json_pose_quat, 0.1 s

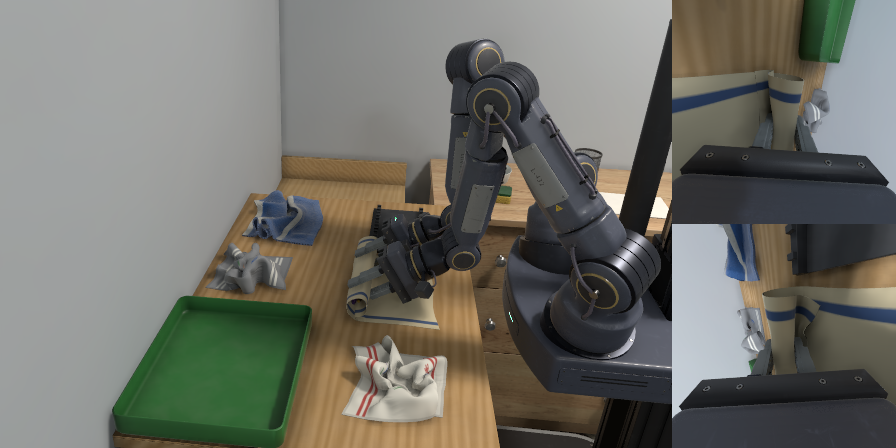R 486 -49 32, 86 -1 -52, -52 1 -86, 27. L 488 73 31, 86 -1 -52, 52 -1 86, 27. Base. Camera 418 1105 706, 10 -88 -46, -99 -13 2
{"right": {"position": [0.486, -0.049, 0.032], "rotation": [0.346, -0.613, 0.619, -0.348], "gripper": 0.027}, "left": {"position": [0.488, 0.073, 0.031], "rotation": [0.349, 0.619, 0.613, 0.347], "gripper": 0.027}, "base": [0.000, 0.000, 0.000]}

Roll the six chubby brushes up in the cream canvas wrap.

{"right": {"rotation": [0.350, -0.611, 0.615, -0.355], "gripper": 0.025}, "left": {"position": [0.489, 0.073, 0.031], "rotation": [0.354, 0.616, 0.609, 0.353], "gripper": 0.024}}
